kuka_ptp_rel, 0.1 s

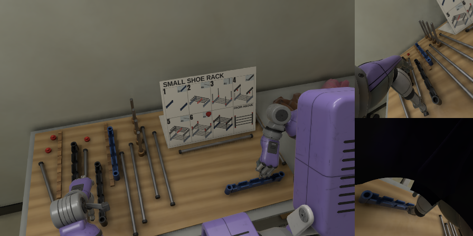R joints 91 41 -60 106 115 -101 -96, 375 -96 122, 0 20 -98, -94 34 7, 18, tips 15 24 124, 15 70 125, 6 44 75, -10 40 66. L joints 15 57 46 108 68 -87 -7, 402 512 149, 0 0 -100, -100 0 0, 96, tips 15 12 123, 21 -106 124, 4 -106 125, -13 -107 122. Torso joints 389. Base. Camera 18 352 982, 60 -19 -77, -26 -96 3

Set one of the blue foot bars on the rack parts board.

R: PTP_REL {A1 1.21, A2 -0.21, A3 -2.98, A4 0.23, A5 -0.63, A6 0.00, A7 -4.41}
L: PTP_REL {A1 -0.08, A2 -0.12, A3 -0.13, A4 -0.01, A5 -0.12, A6 0.12, A7 -0.05}
SET_torso({t1 1.2})
